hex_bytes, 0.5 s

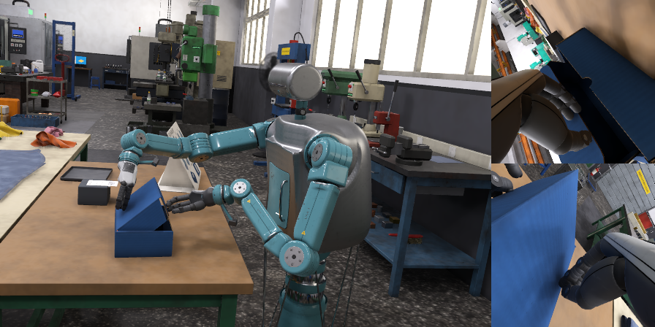R -346 460 1415, -18 98 -9, 17 -6 -98, 0, tips 13 40 123, 22 47 125, 4 51 125. L -186 453 1408, -83 26 -49, 49 -7 -87, 30, tips 15 -25 124, 21 -70 126, 4 -69 125. Base. Camera 577, 2 20 98, 100 -9 0

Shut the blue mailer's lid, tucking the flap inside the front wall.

83B7F7825800800800FFF8008008008008008008008008008607E984980BBFD90DADA8008008008008008007FD7F4804800800800
